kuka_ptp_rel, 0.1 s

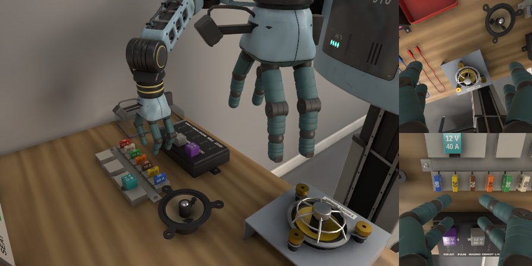R joints 96 33 -116 91 95 -68 121, 499 -146 938, -1 -1 -100, 42 -91 1, 36, tips 19 -26 131, 19 26 131, -19 26 131, -19 -26 131. L joints 113 53 -92 121 -70 97 -20, 378 165 1156, 0 0 -100, 0 -100 0, 112, tips 19 66 131, 19 -66 131, -19 -66 131, -19 66 131. Torso joints 771. Base. Camera 536 452 1328, -21 -83 -52, -97 24 1

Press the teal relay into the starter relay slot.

R: PTP_REL {A1 -2.30, A2 -3.52, A3 0.48, A4 -5.99, A5 0.35, A6 0.46, A7 -1.89}
R: GRIP(35.4)
L: PTP_REL {A1 0.09, A2 -0.05, A3 0.07, A4 -0.11, A5 0.13, A6 0.12, A7 -0.03}
SET_torso({t1 -1.1})
